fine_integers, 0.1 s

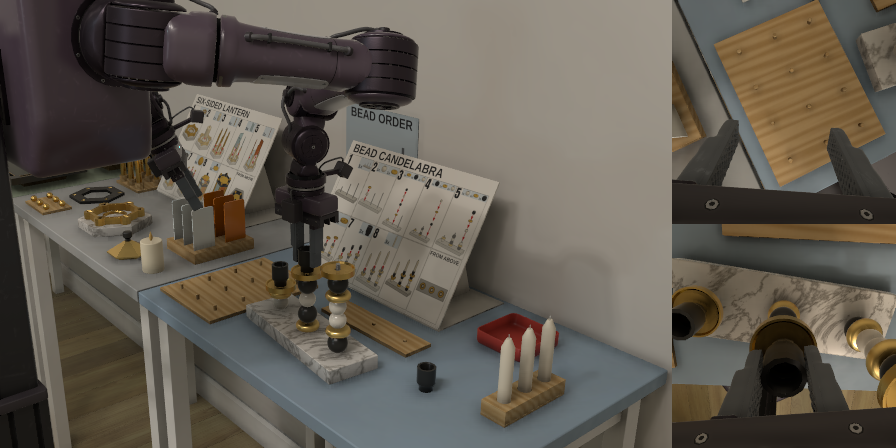R 415 -91 168, 0 0 -100, 12 -99 0, 31. L 392 247 198, 38 -23 -90, -51 -86 0, 70. Base. Camera -393 -1138 709, 60 72 -34, 77 -64 0
41543,-9105,16798,31322,1944,1,3119,39224,24722,19770,28392,-7742,6659,7011,0,0,0

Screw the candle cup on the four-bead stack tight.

41652,-9145,16745,31343,1397,-17,4219,39243,24701,19743,28405,-7747,6632,7011,2,-9,2
